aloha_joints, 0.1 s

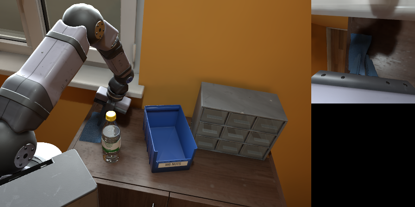R joints 60 53 93 27 41 -37, 348 -336 22, 22 21 -95, -67 -68 -31, 18. Torso joints 852. Camera -328 -14 738, 59 -52 -62, -59 -80 10
[1.047, 0.933, 1.626, 0.469, 0.716, -0.647, 0.14, 0.852]

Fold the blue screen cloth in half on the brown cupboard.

[1.022, 0.876, 1.649, 0.396, 0.707, -0.553, 0.14, 0.852]
